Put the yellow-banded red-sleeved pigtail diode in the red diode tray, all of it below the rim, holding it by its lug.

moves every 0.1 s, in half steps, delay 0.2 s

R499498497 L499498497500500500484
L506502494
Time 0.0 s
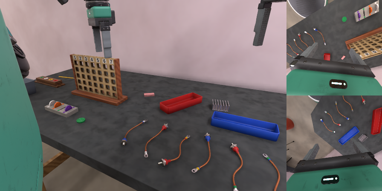C524 R573519335500600500457500591110e572478243 L470529387500600499457501590110e378465374

L517510489500498500476
L534522482500496500500
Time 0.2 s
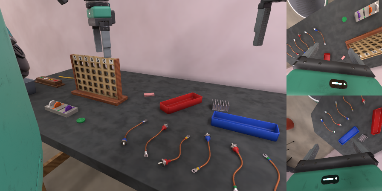C524 R573519335500600500457500591110e572478243 L470529387500600499457501590094e378465374

L551532475500494500484
L570544469500492500500
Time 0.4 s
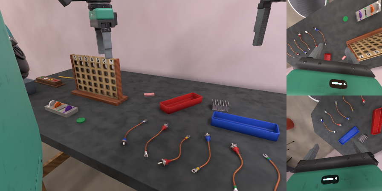C524 R573519335500600500457500591110e572478243 L472531386500600499456501590078e380465375

L583554463501490498484
L590558459501488498500
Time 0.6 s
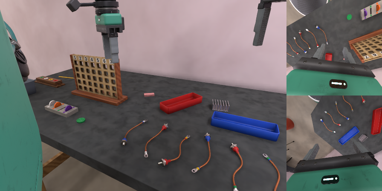C524 R573519335500600500458500591110e572478243 L481536382499600499453501588062e390463381

L591558457501488498485e631462531
L594558456501490498500
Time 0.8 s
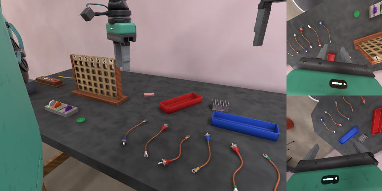C524 R573519335500600500458500591110e572478243 L490543379499600499449500586046e401460386

L594558456501490498500
L594560456501490498500e642494518
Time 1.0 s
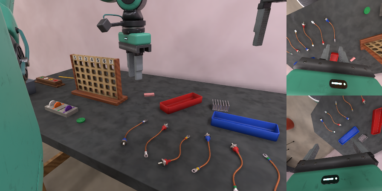C524 R573519335500600500457500591110e572478243 L499549375499600500446500584030e416455388

L594560456499488497500e631528531
L591562457499488497500e622554538
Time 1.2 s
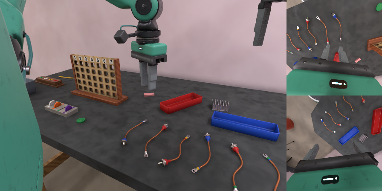C524 R573519335500600500458500591110e572478243 L509555370499600500443499582030e431453389

L586562460499490496500e615566536
L576562463501490496500e605564526
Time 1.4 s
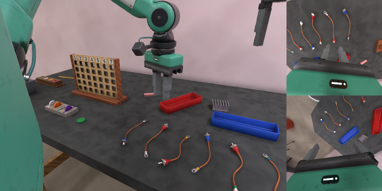C524 R573519335500600500458500591110e572478243 L516560367499600500440500580030e438456391

L566564468501490498500e593564519
L548562477501490498500e576550507
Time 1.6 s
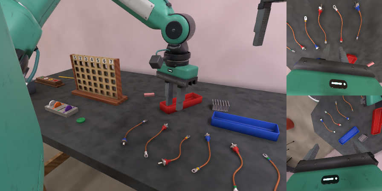C524 R573519335500600500458500591110e572478243 L527569363499600500436499577030e455465396

L531558483499492497500
L518544491499494497500
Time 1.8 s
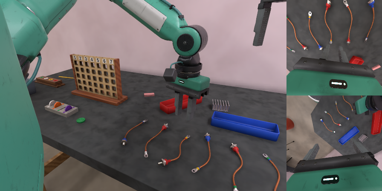C524 R573519335500600500458500591110e572478243 L532576360499600500434499575030e464470397

L506532496501496498500
L501518498
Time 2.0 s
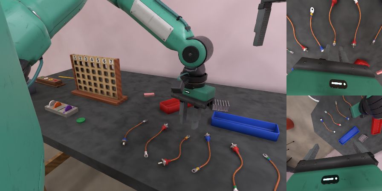C524 R573519335500600500458500591110e572478243 L535581359500600500432500573030e468472396

L499508497
hold
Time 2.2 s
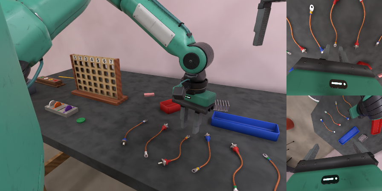C524 R573519335500600500458500591110e572478243 L535583359500600500431500573030e469473396

hold
L499496497
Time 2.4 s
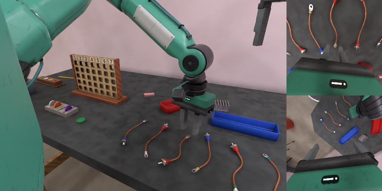C524 R573519335500600500458500591110e572478243 L535584359500600500431500573030e470473396

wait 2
L499494496
hold
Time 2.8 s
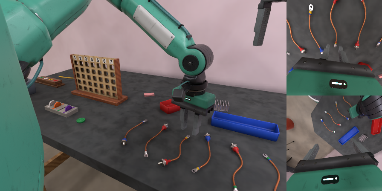C524 R573519335500600500458500591110e572478243 L535584359500600500431500573030e470473396

hold
hold
